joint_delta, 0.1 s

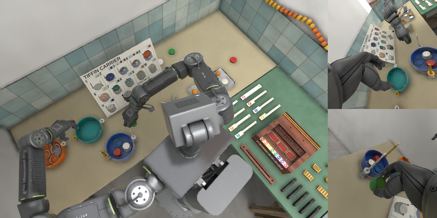R joints 64 34 -88 113 74 -52 -14, 382 19 921, 0 -1 -100, -1 100 -1, 31, tips 13 16 105, 20 60 105, 5 60 105, -8 36 47, -18 35 43. L joints 103 71 -102 103 119 -61 -45, 482 268 1085, 0 0 -100, -34 94 0, 43, tips 13 -12 104, 20 -67 105, 6 -67 105, -8 -34 55, -18 -33 50. Torso joints 781. Base. Camera 4 165 2026, 26 -26 -93, -71 -71 0

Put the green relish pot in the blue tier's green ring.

R507360494370577479365485t501519496i499492498m500490497r500500500l500500500 L500501500500501500499499t500500500i500500500r500500499l500500499 B500500500
